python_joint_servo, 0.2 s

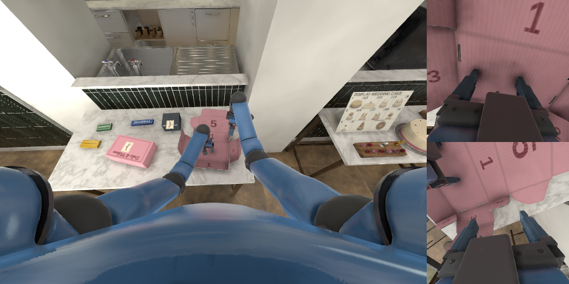R joints -10 33 69 1 -102 -66, 614 -118 147, -1 1 -100, 97 -24 -1, 94. L joints -20 20 67 0 -87 15, 522 56 15, 0 0 -100, -9 -100 0, 85. Torso joints 757. Base. Head 0 60. Camera 90 1 866, 50 0 -87, 0 -100 0
right.servo_j([-0.174, 0.581, 1.198, 0.014, -1.788, -1.151])
right.gripper.move(0.094)
left.servo_j([-0.346, 0.346, 1.164, 0.000, -1.510, 0.260])
left.gripper.move(0.085)
torso.move(0.757)
base.move(0.000, 0.000, 0.000)
head.move(0.001, 1.052)

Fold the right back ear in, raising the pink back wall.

right.servo_j([-0.186, 0.600, 1.037, -0.002, -1.642, -1.285])
left.servo_j([-0.346, 0.357, 1.096, 0.000, -1.453, 0.260])
torso.move(0.756)
base.move(0.000, 0.000, -0.001)
head.move(-0.002, 1.051)
